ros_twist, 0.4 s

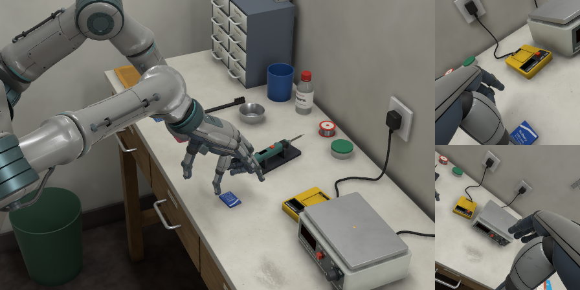R 542 0 319, 0 0 -100, 95 32 0, 93, tips 15 -10 122, 21 103 119, 4 105 123, -13 105 119, -28 101 98. L 592 278 54, 13 -18 -97, -94 -33 -6, 64, tips 16 9 122, 16 -103 118, 6 -36 86, -9 -31 77, -18 -32 69. Camera 563 -1080 1148, -1 81 -58, 100 2 0

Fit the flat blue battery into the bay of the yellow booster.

right_twist: {linear: {x: 0.000, y: 0.000, z: 0.000}, angular: {x: 0.00, y: 0.00, z: 0.00}}
right_gripper: {position: 0.093}
right_thumb: {thumb_x: 0.000, thumb_y: 0.000, thumb_z: 0.000}
right_index: {index_x: 0.000, index_y: 0.000, index_z: 0.000}
right_middle: {middle_x: 0.000, middle_y: 0.000, middle_z: 0.000}
right_ring: {ring_x: 0.000, ring_y: 0.000, ring_z: 0.000}
right_little: {little_x: 0.000, little_y: 0.000, little_z: 0.000}
left_twist: {linear: {x: 0.090, y: -0.007, z: 0.009}, angular: {x: 0.17, y: 0.07, z: -0.64}}
left_gripper: {position: 0.065}
left_thumb: {thumb_x: 0.000, thumb_y: 0.002, thumb_z: 0.000}
left_index: {index_x: 0.000, index_y: 0.000, index_z: 0.000}
left_middle: {middle_x: 0.001, middle_y: -0.001, middle_z: 0.003}
left_ring: {ring_x: 0.000, ring_y: 0.000, ring_z: 0.000}
left_little: {little_x: 0.000, little_y: 0.000, little_z: 0.000}
